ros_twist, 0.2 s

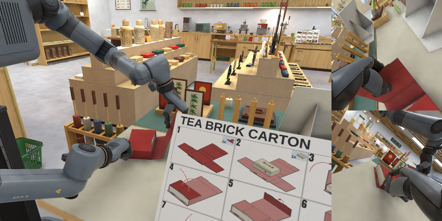R 409 89 17, 9 44 -89, 18 87 45, 0, tips 35 77 94, 29 110 121, 6 40 65, -13 38 60. L 557 211 107, -23 -3 -97, -96 -16 23, 10, tips 17 -34 123, 25 -65 125, 6 -58 125, -14 -60 121. Base. Camera 690 -467 473, -21 89 -40, 97 23 1

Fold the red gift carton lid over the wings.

right_twist: {linear: {x: 0.000, y: 0.000, z: 0.000}, angular: {x: 0.00, y: 0.00, z: 0.00}}
right_gripper: {position: 0.000}
right_thumb: {thumb_x: 0.000, thumb_y: 0.000, thumb_z: 0.000}
right_index: {index_x: 0.000, index_y: 0.000, index_z: 0.000}
right_middle: {middle_x: 0.000, middle_y: 0.000, middle_z: 0.000}
right_ring: {ring_x: 0.000, ring_y: 0.000, ring_z: 0.000}
left_twist: {linear: {x: -0.023, y: -0.004, z: -0.002}, angular: {x: -0.01, y: -0.11, z: 0.00}}
left_gripper: {position: 0.008}
left_thumb: {thumb_x: 0.000, thumb_y: -0.006, thumb_z: 0.000}
left_index: {index_x: 0.000, index_y: 0.000, index_z: 0.000}
left_middle: {middle_x: 0.000, middle_y: -0.009, middle_z: 0.001}
left_ring: {ring_x: 0.000, ring_y: 0.000, ring_z: 0.000}
cmd_vel: {linear: {x: 0.000, y: 0.000}, angular: {z: 0.00}}
